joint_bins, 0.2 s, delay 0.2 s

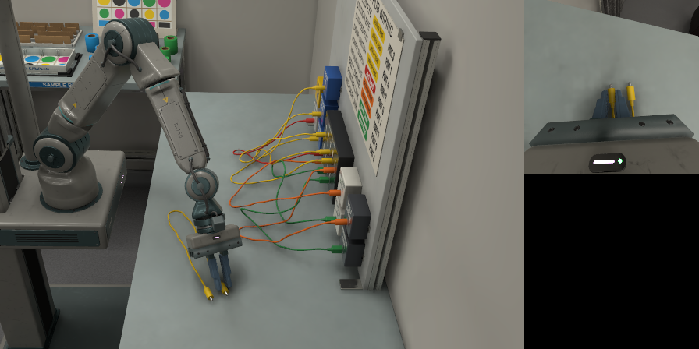R joints 11 30 -28 116 -36 10 68, 480 -369 19, 22 -53 -82, -92 -39 1, 12. Torso joints 444. Base. Camera 495 -1257 968, 5 81 -59, 100 -3 4

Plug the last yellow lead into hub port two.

133 120 134 126 129 136 121 0 128 128 128 128
